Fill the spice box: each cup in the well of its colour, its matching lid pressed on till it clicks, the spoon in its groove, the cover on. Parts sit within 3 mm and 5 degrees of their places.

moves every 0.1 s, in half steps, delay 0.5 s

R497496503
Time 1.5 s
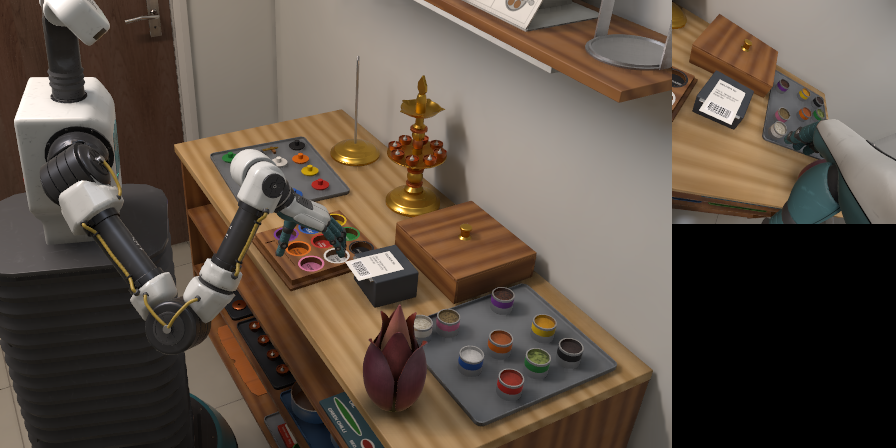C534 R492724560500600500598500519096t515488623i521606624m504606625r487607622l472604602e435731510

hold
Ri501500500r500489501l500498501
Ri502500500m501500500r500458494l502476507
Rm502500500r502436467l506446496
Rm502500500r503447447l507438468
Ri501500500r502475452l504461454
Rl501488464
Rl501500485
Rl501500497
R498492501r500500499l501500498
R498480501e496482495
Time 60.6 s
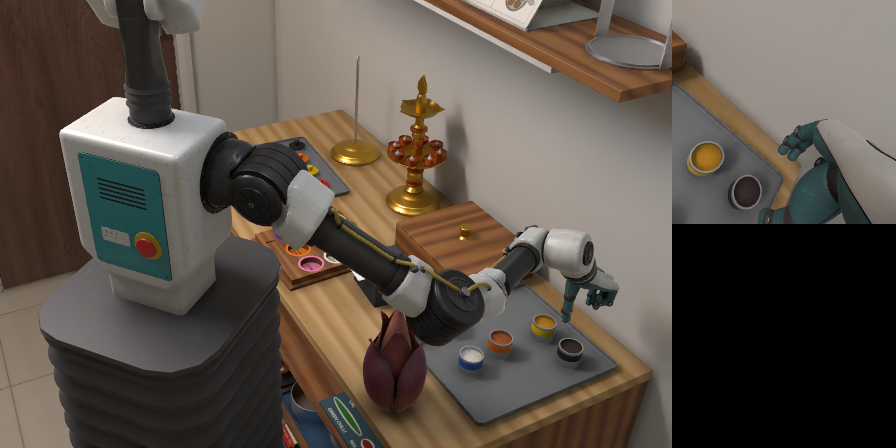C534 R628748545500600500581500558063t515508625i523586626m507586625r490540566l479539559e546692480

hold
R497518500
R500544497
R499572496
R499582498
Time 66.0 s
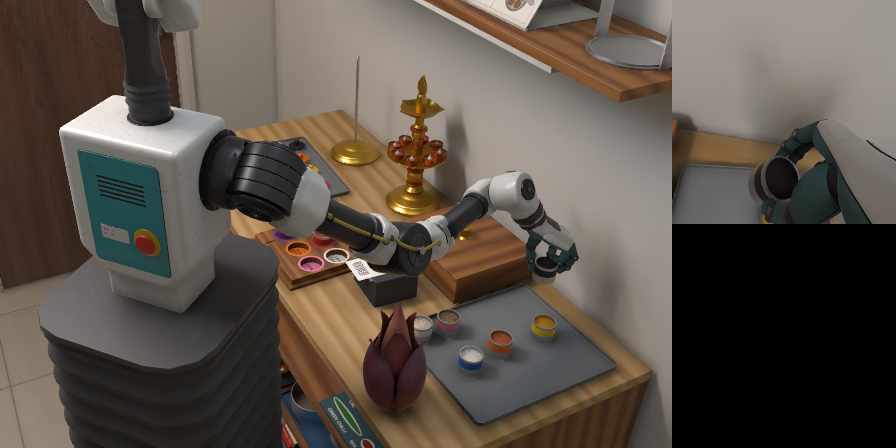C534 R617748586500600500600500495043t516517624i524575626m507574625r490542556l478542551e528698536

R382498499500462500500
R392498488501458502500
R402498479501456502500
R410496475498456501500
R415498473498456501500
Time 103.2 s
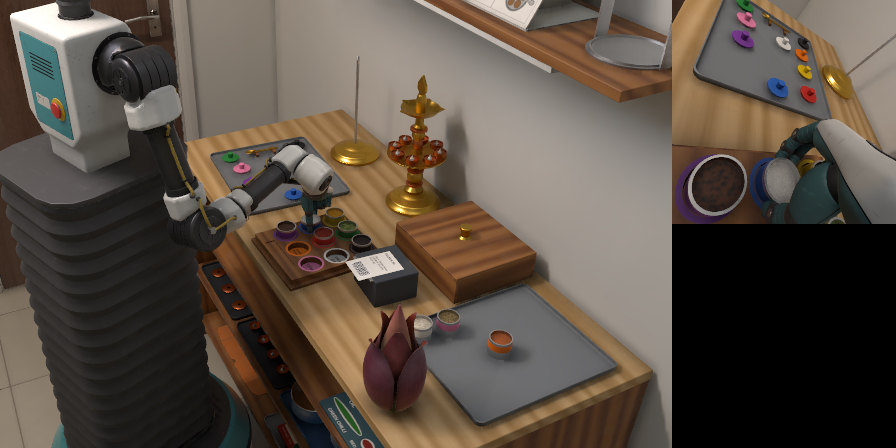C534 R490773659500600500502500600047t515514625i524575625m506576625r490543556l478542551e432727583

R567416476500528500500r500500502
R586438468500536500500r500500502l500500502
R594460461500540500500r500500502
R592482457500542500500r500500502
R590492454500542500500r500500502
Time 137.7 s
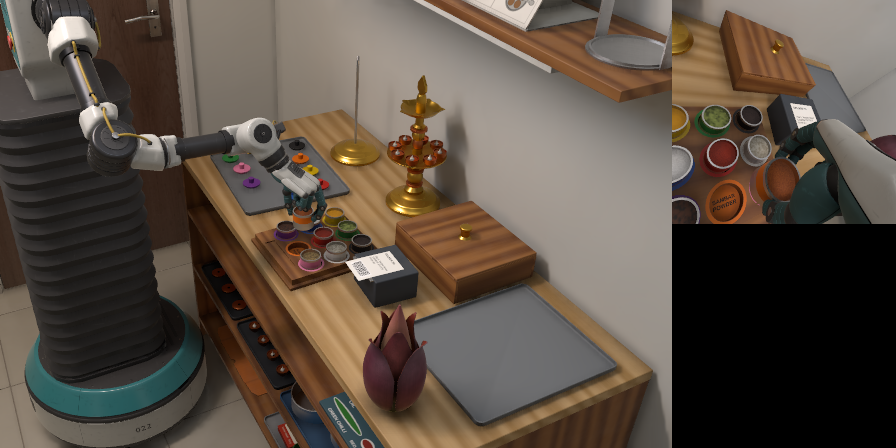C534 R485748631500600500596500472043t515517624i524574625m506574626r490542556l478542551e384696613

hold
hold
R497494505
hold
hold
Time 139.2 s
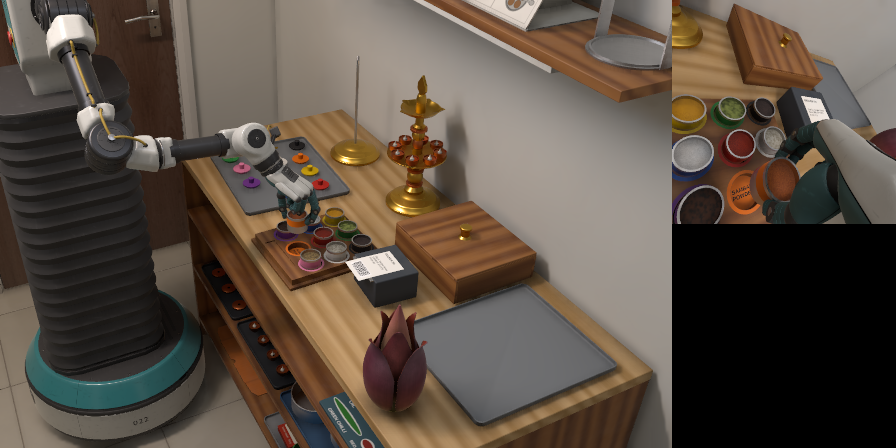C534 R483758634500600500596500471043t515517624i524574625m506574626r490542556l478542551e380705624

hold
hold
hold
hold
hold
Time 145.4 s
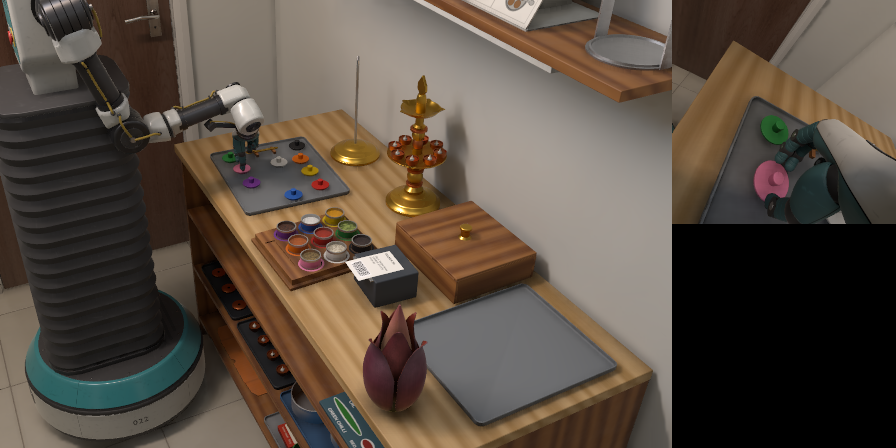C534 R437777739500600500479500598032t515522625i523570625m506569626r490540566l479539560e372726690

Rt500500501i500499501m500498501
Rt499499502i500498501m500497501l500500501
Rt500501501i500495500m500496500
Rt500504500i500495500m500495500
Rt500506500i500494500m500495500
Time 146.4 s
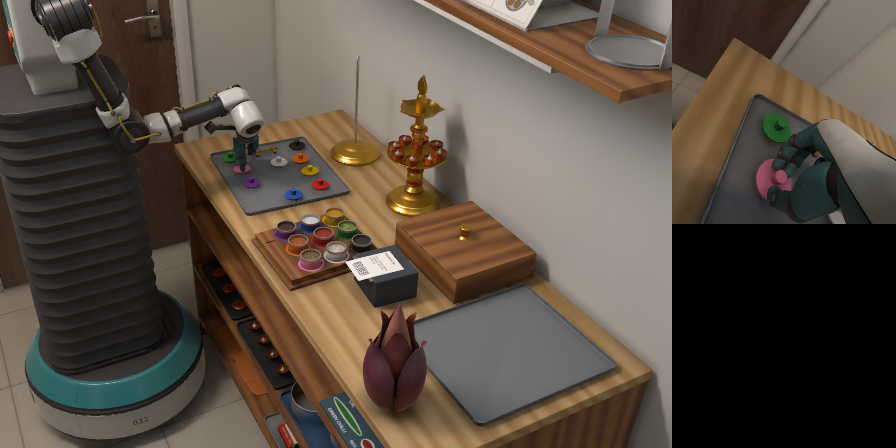C534 R437778739500600500479500598013t515532624i524561626m506560625r490540566l479539560e372726690

Rt502518493i498492497m500493496
Rt502517494r500500497
R498486501m499492497r500500497l501501497
R499464498t502515495
R504438489499504498500r500500497
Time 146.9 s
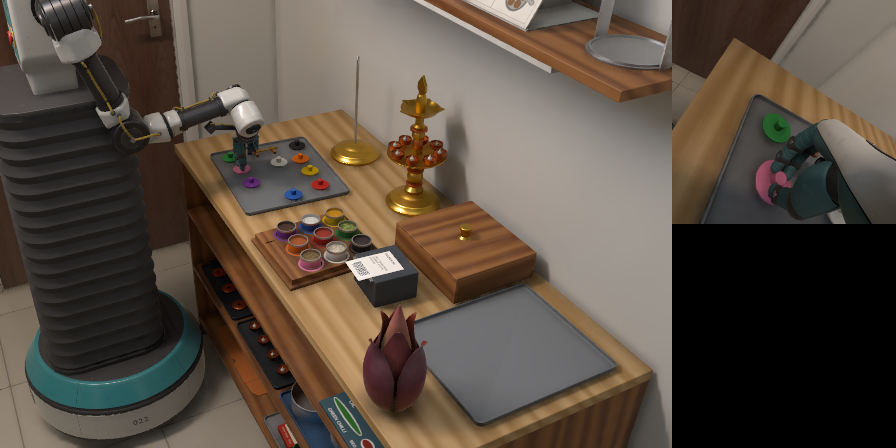C534 R437778739500600500479500598008t515535624i524558625m506558625r490540565l479539559e372726690

R512416471500512500500m500493497r500500497l500500498
R522414446500522500500
R533430422500532500500r500501497l500500498
R539456405498538501500
R543478400500540500500
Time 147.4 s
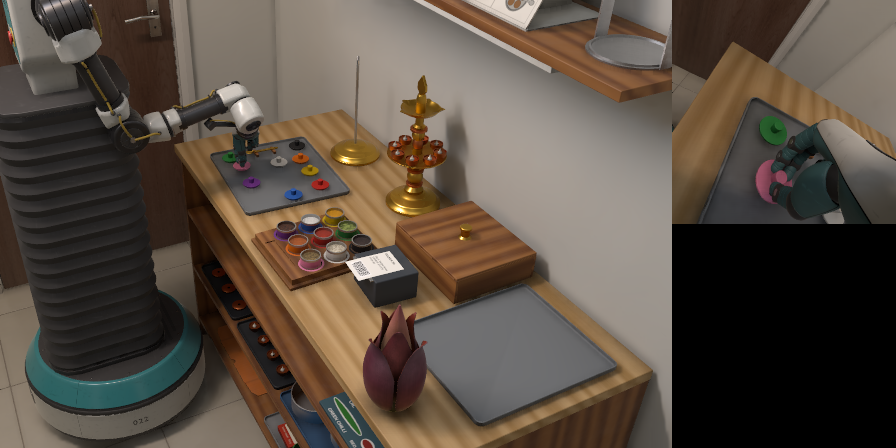C534 R438772738500600500479500598007t515536624i523558625m506557625r490540561l479540555e371726690

R544492398500542500500r499501499l500501499
R543498397500542500500
R544498398500542500500
R544498398500542500500r500502499l500501499
R543498400500542500500
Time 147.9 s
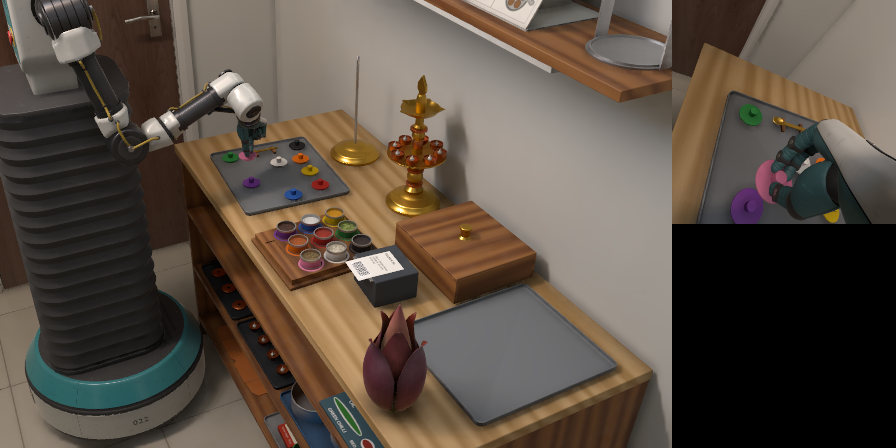C534 R446758719500600500506500600007t515536624i523558625m506557625r491541557l479540552e376726668

R543498397499542498500
R544498398499542498500
R544498398499542498500
R544496398500542500500
R544496398500540500500
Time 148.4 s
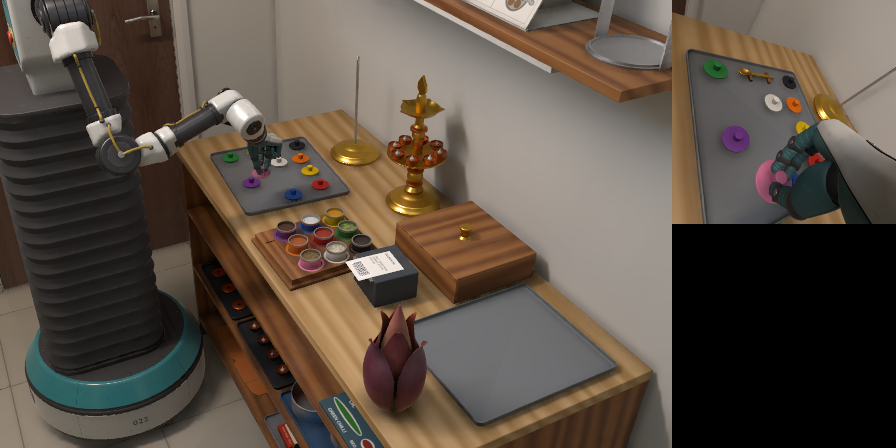C534 R458758694499600500541500591007t515536624i523558625m506557625r490543556l478542551e378716639

R544498398500540500500
R544498398499542498500
R543498400499542498500
R543496400499542498500
R544498398500542500500
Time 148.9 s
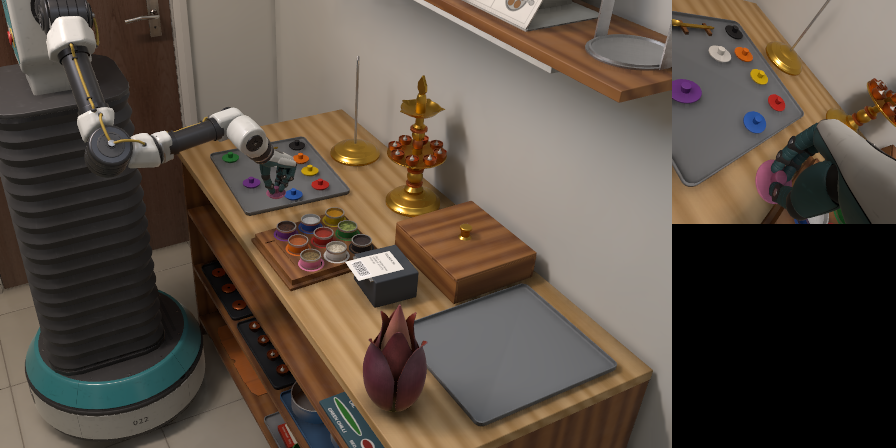C534 R469758668500600500570500571007t515536624i523558625m506557625r490543556l478542551e380702621

R544498398497542500500
R543500400497540500500
R541502404497538500500
R534506420499532498500
R524508445499524498500
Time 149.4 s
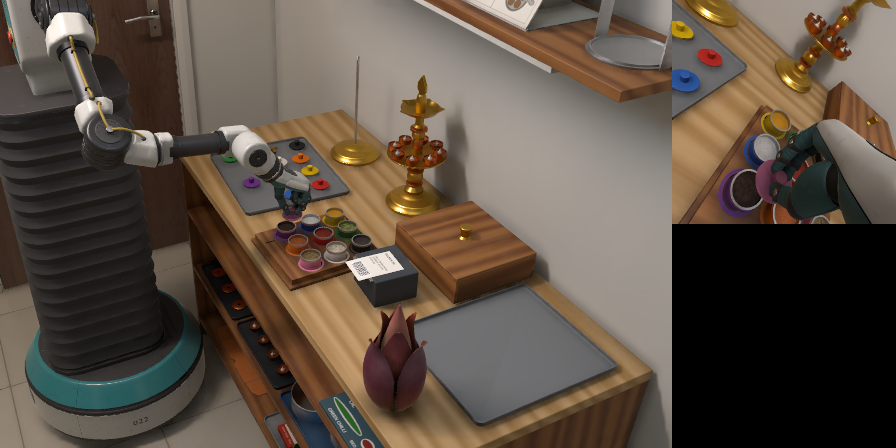C534 R481758643500600501591500542007t515536624i523558625m506557625r490543556l478542551e382694615

R514508470500514500500
hold
hold
R497496503497500500500
hold
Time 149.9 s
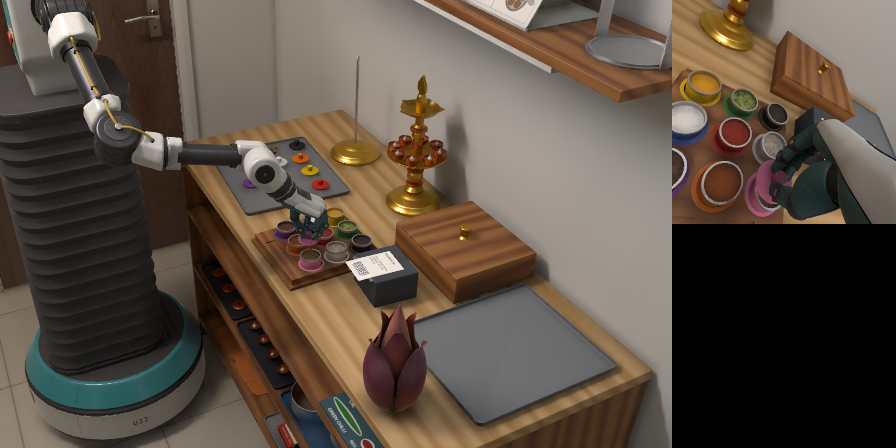C534 R491759621500600500599500514007t515536624i523558625m506557625r490543556l478542551e388694619

hold
hold
hold
hold
hold
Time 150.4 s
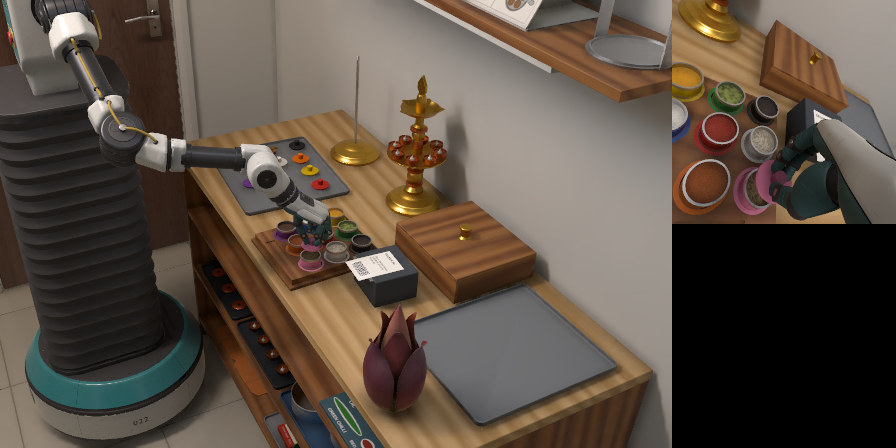C534 R492760619500600500599500511007t515536624i523558625m506557625r490543556l478542551e389695620

R497496503
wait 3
R495510504
R493524504
R493532504
R496528501
R497528503
R497530503
R497534503500500500500
R496540501
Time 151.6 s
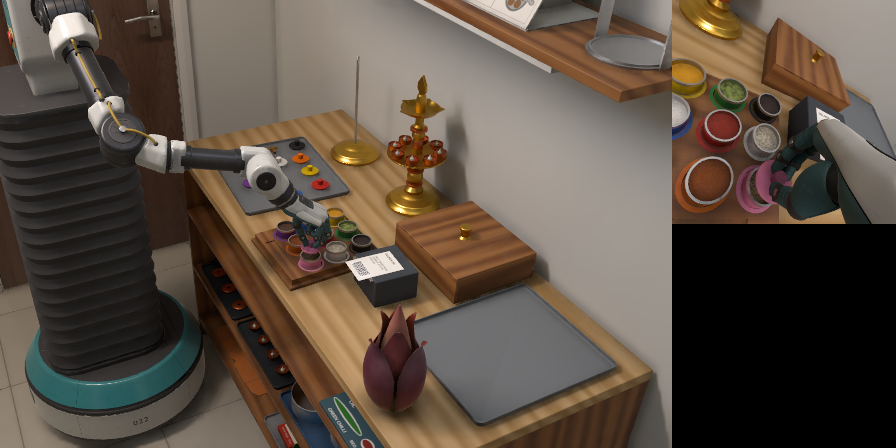C534 R491764619499600500599501511007t515536624i523558625m506557625r490543556l478542551e389698622

R497542503
hold
hold
R494540502
R494526502
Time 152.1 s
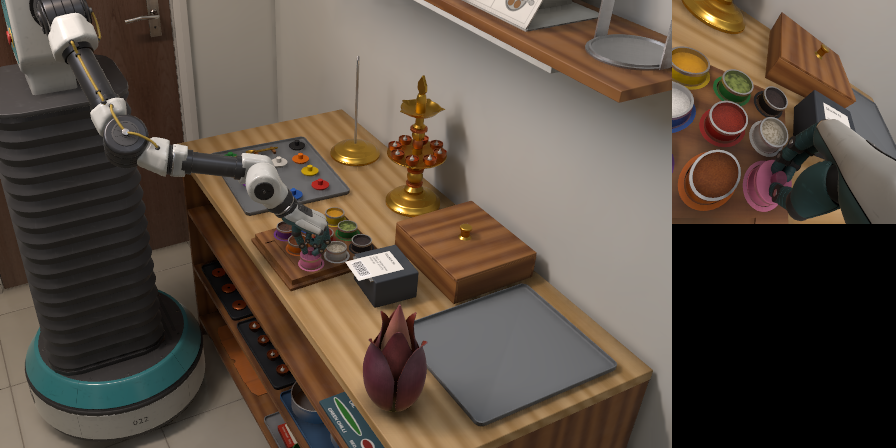C534 R491767619501600499599499512007t515535624i523557625m506556625r490543556l478542551e391700626

R494512502
R494500502
R494490502
R495484504
R495478504
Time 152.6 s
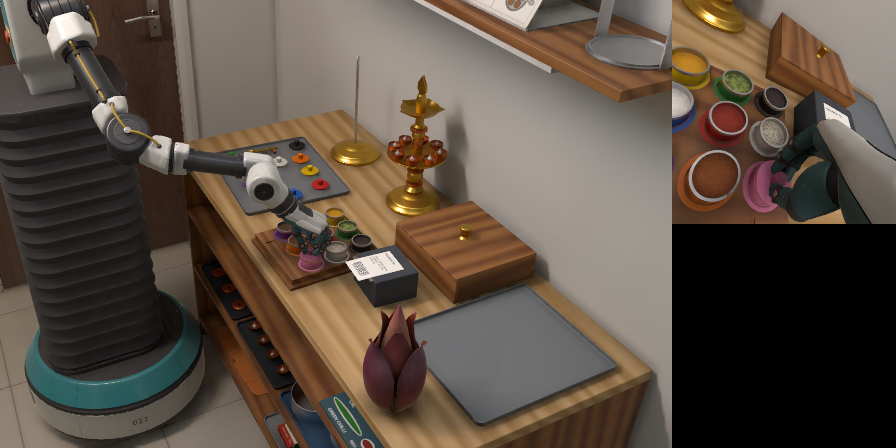C534 R491767619500600499599500512007t515534624i523557625m506556625r490543556l478542551e391700627

hold
hold
hold
hold
R500506503
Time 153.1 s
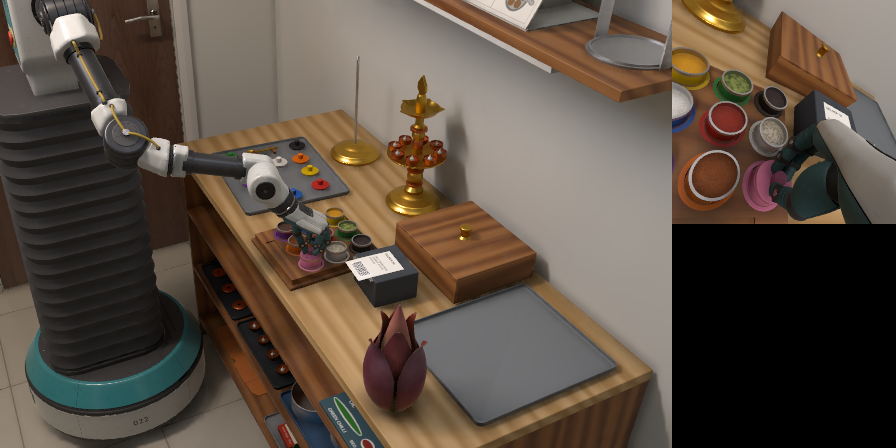C534 R491766619499600500599500511007t515535624i523558625m506556625r490543556l478542551e389698623

R498512504
R497510503
hold
R497498503
hold
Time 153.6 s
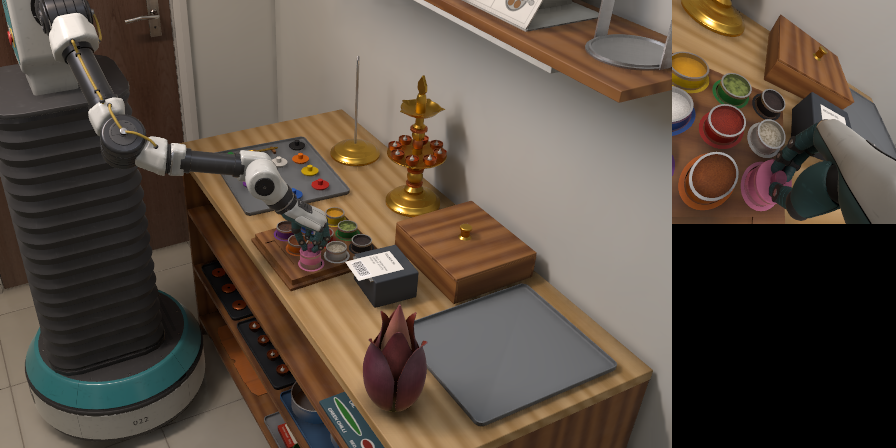C534 R491765619500600500599500511007t515535624i523558625m506557625r490543556l478542551e389698623

hold
Rt500508498i499496499m500497499
Rt501500500i500499500m500499500
Rt500498500i500502500m500502500
R497494503t500496500i500504500m500504500
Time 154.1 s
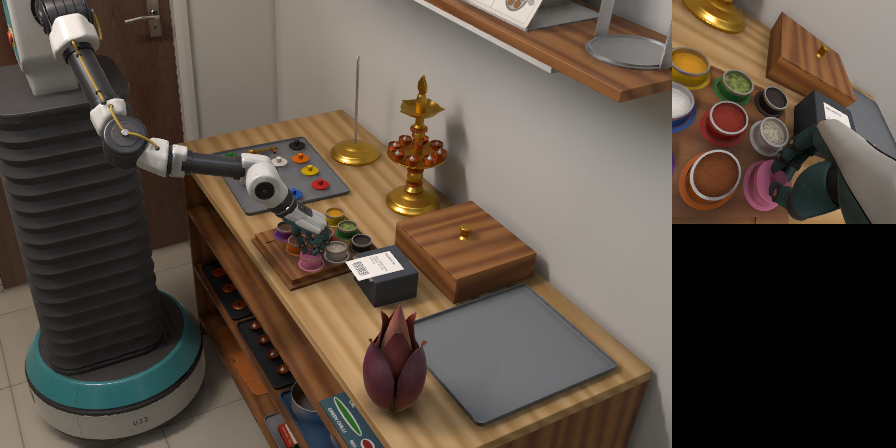C534 R491767619500600500599500511007t515535624i523558625m506557625r490543556l478542551e389699624

R498478504t500491500i500510500m500511500r500499502l500499501
R498460510500498500500t500491500i500511500m500512500r500497503l501497503
R497450539500492500500t500495500i500507500m500508500r500499505l501498505
R493454575500486500500i500502500m500502500r500499504l500499504
R491468603500482500500l500500503
R490482614500480500500r500500502l500501503
R491492618500478500500r500500502
R493496620500478500500r500500502l500500502
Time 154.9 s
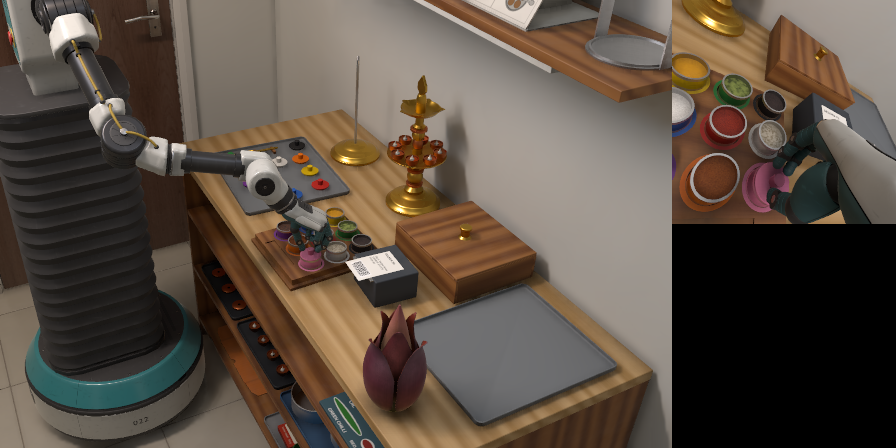C534 R491763621500600500599500512028t515526624i523568625m506568625r490541558l478540553e388697621

R491498618500478500500r500500502
R490498620503478500500r500500502
R490496617501478502500r500500502l501500501
R491496618500478500500
R490496620500478500500r500499501l501500501
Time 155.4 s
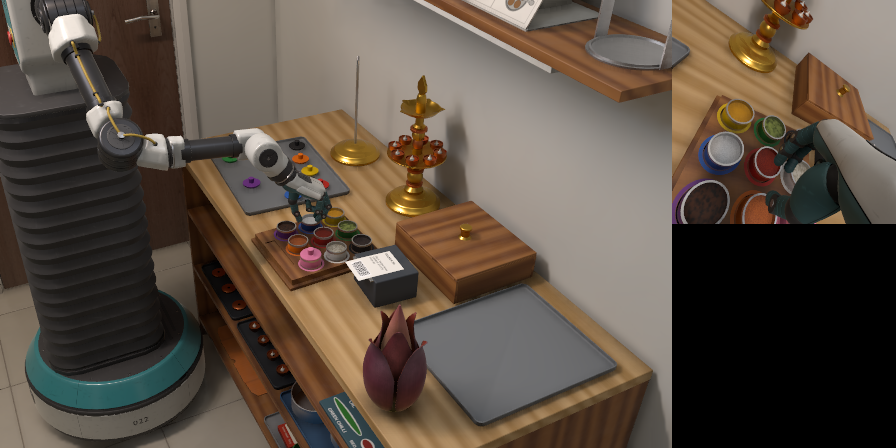C534 R489758646500600499596500528028t515525624i523568625m506569625r490541563l478540558e386704627

R491498618500478500500
R491498618500478500500
R490498617500478500500
R490496617500478500500
R490496617500478500500
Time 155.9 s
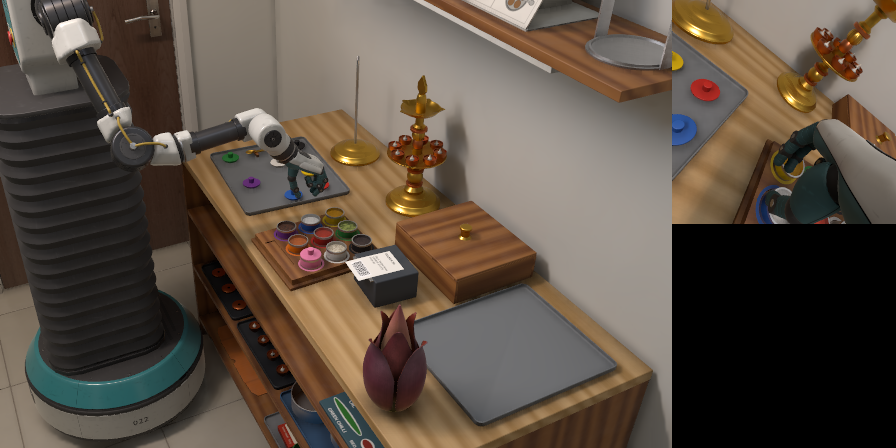C534 R486758675500600500589500546028t515525624i523568625m506568625r490541565l479540559e388715647

R490496617502478499500
R489498618500478500500
R489496618500478500500
R490496617500478500500
R489502615500478500500
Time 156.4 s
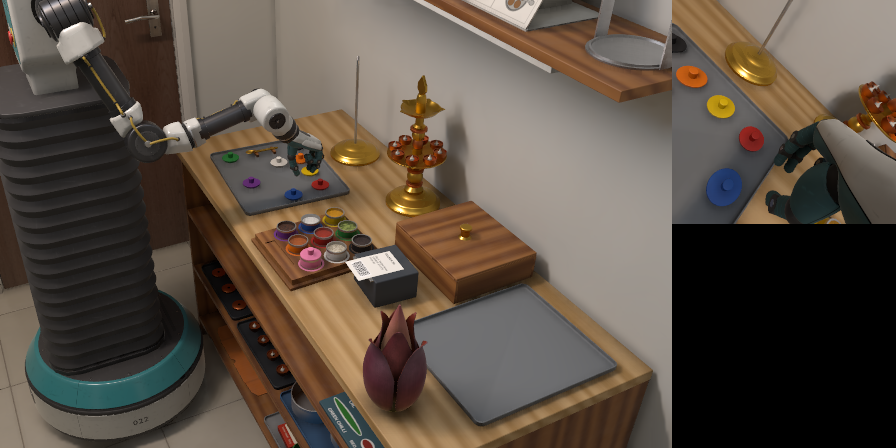C534 R484758704500600500579500562028t515525624i523568625m506568625r490540566l479539559e390720671

R490510614502478499500
R491524606502480499500
R490536593500484500500
R493540562500490500500
R495534534502494499500
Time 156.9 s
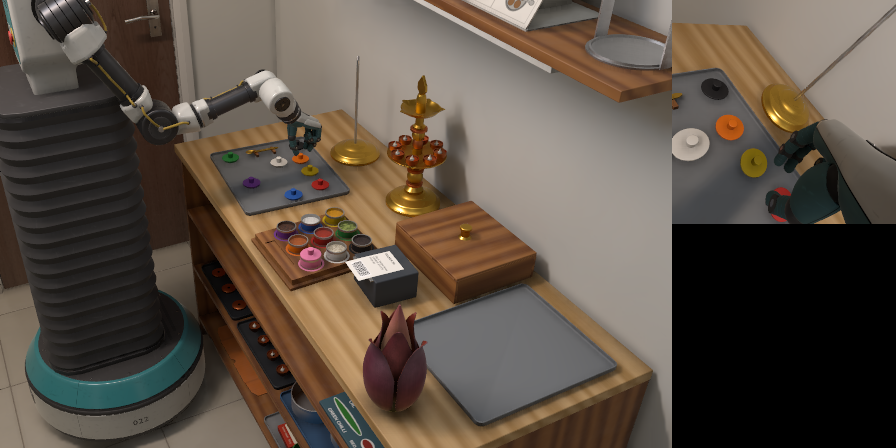C534 R482758733500600500566500575028t515525624i523568625m506568625r490540566l479539559e392717694

R498520510
hold
hold
hold
hold
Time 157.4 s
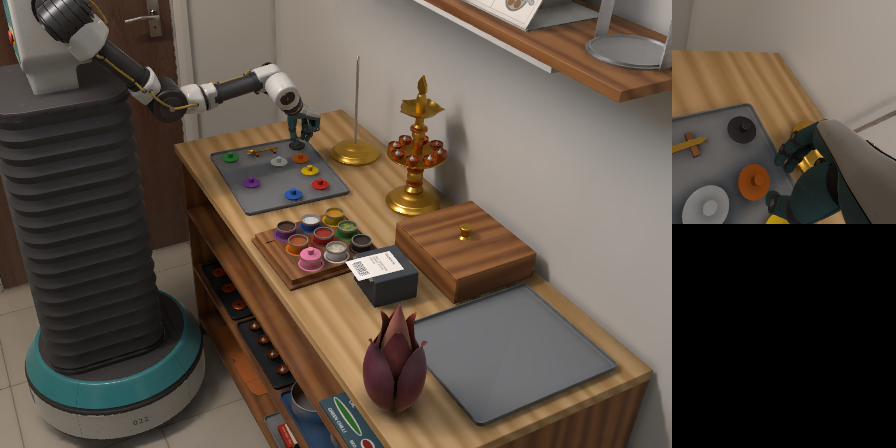C534 R480766755499600500555501584028t515525624i523568625m506568625r490540566l479539559e395710706

hold
hold
hold
R496496498
hold
hold
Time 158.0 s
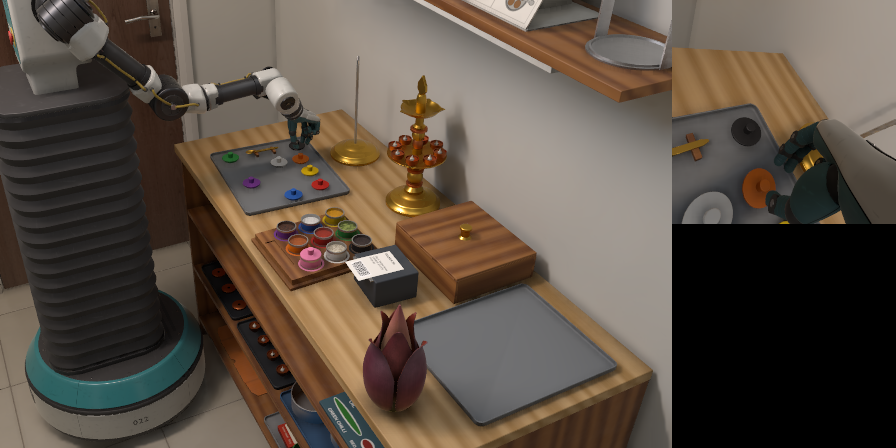C534 R480768755500600500554500584028t515525624i523568625m506568625r490540566l479539559e395710706

hold
R497508500
R496520498
R496534498
R497538500
R497532500
R497522500
R497510500
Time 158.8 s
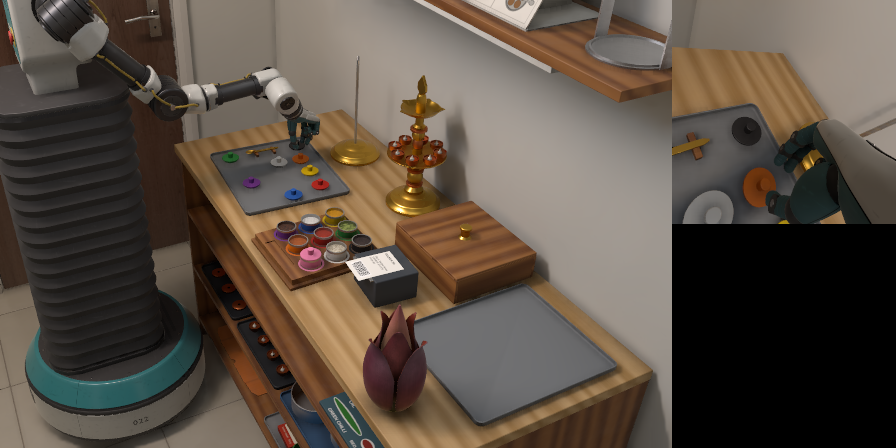C534 R479769755500600500554500584028t515525624i523568625m506568625r490540566l479539559e395711706

hold
hold
Rt500504500i500495500m500495500
hold
Rt500504500i500495500m500495500
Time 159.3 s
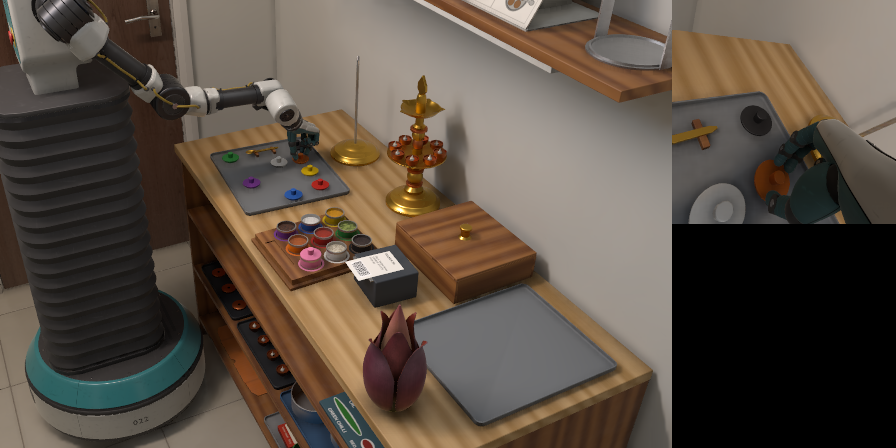C534 R479777755500600500554500584028t515525624i523568625m506568625r490540566l479539559e396710706

Rt500504500i500495500m500495500
Ri500495500m500495500
Rt500504500i500495500m500495500
Rt500504500i500495500m500495500
Rt499504500i500495500m500495500
Rt499500500i500498500m500499500
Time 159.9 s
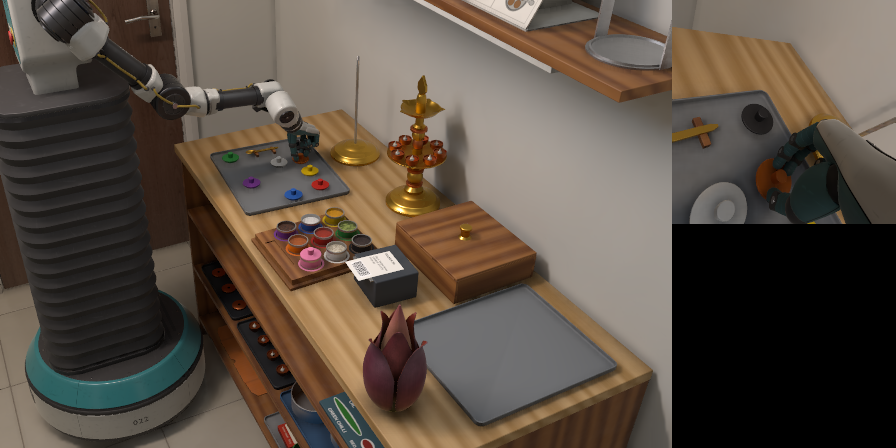C534 R479778755500600500554500584019t515529624i523563625m506563625r490540566l479539559e396710706

Rt500507498i499497498m500497498r500500499
Rt501513495i499495497m499495496r500500497l500500497
Rt502518494i499493497m499493496
R498494501r500500497
R498476501i498491497m500493497r500500497l501500498
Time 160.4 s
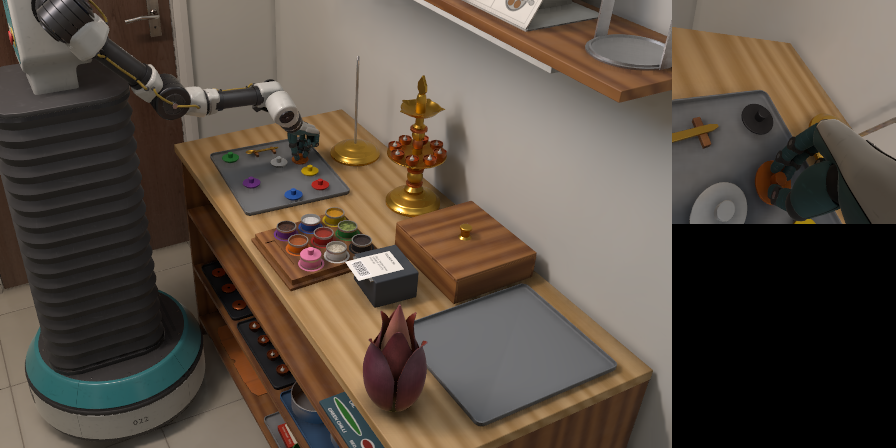C534 R479777755500600500554500584010t515533625i524557626m506557626r490540566l479539559e396710706

R497454497t501514495l501501498
R497428481500504500500r500500497l501501498
R499414462500510500500r500500497l500500498
R499420435498518501500
R498438412498522501500r500501497l500500498
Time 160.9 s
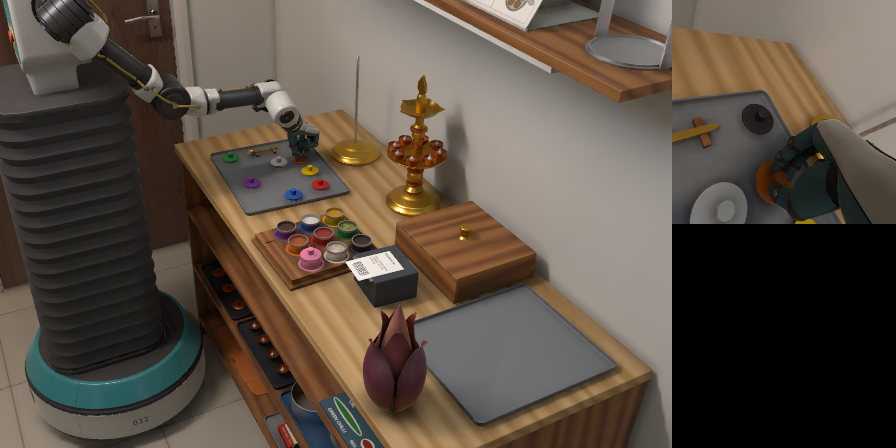C534 R479777755500600500554500584007t516536624i524558625m506557624r490540563l479539557e396710706

R499464395498526501500
R501482388500526500500
R501494385500528500500r499501499l500501499
R500496387500528500500
R498498388500528500500
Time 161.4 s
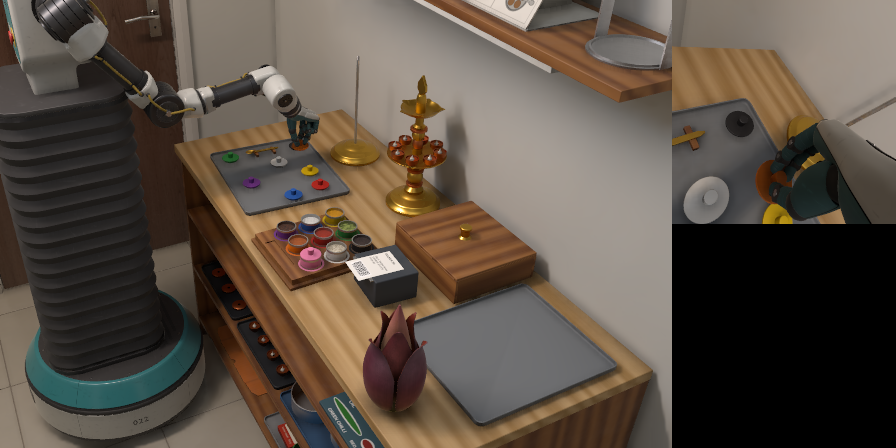C534 R479761746500600500561500579007t515535624i524557625m506556624r491540559l479540554e391716698

R500498387500528500500r500502499l500501499
R501498385500528500500
R501496385500528500500
R498496385498528501500
R498496385497528500500
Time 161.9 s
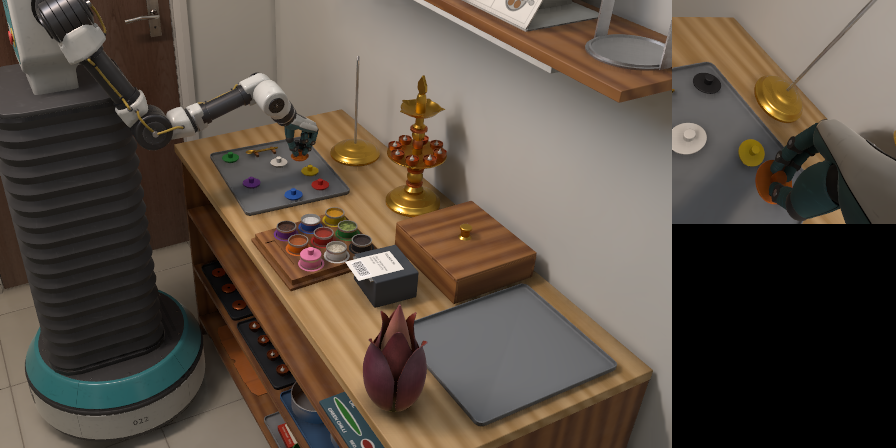C534 R480758717500600500578500563007t515535624i524557625m506556624r490541557l478541552e387722677

R500498387499528498500
R501496388500528500500
R501496385500528500500
R501496385500528500500
R500498387499528498500
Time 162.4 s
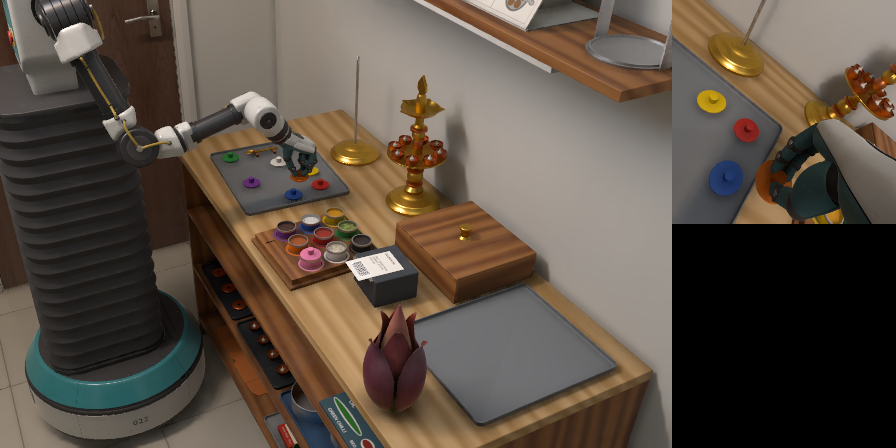C534 R481758689499600500591500543007t515535624i524557625m506556624r490543556l478542551e384720653

R500500387498528501500
R501502391498528501500
R501504401500526500500
R500506426499520498500
R499508450499512498500
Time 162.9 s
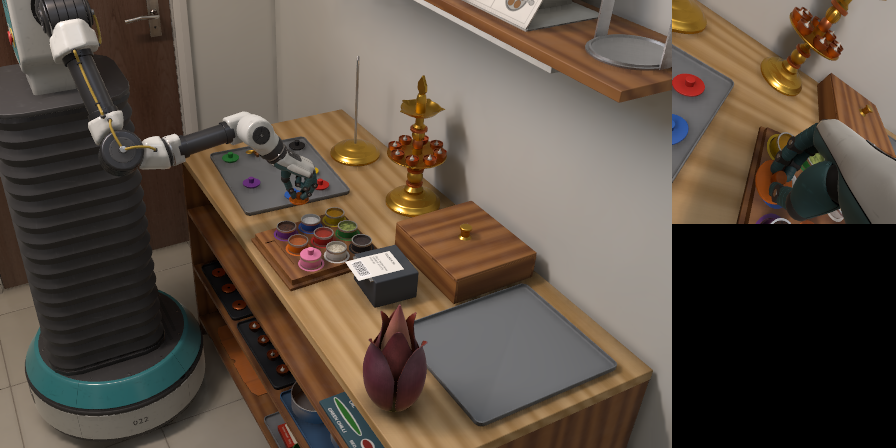C534 R482758660500600500598500520007t515535624i524557625m506556624r490543556l478542551e381709630

R499504477499506498500
hold
Rt502515495i498490496m500494498
hold
hold
